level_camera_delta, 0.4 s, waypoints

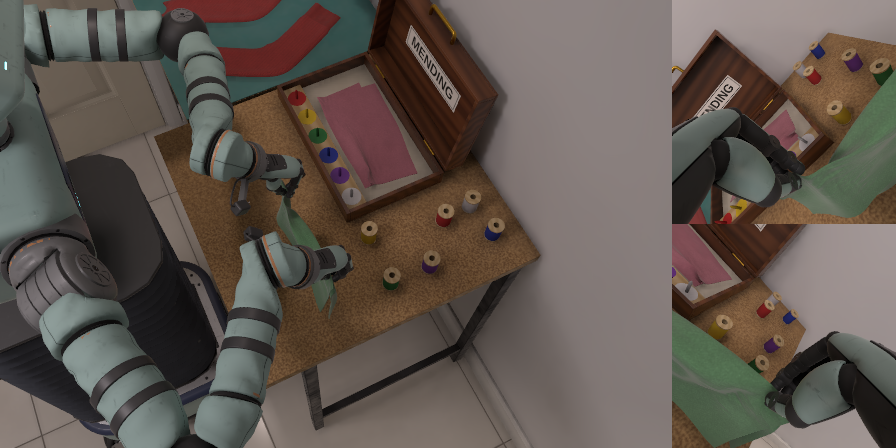R -14 1018 403, 0 100 0, 91 0 42, 0, tips 14 35 102, 17 47 104, 4 45 104. L -88 1019 563, 1 100 0, -90 1 -43, 0, tips 10 -32 103, 19 -39 105, 3 -44 103. Base. Camera 1189, 0 90 44, 100 0 0

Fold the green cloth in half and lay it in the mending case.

R525476590503499494500t501514494i500489496m500494497 L523476590503499495500t505484493i497514493m500503499 B500500500
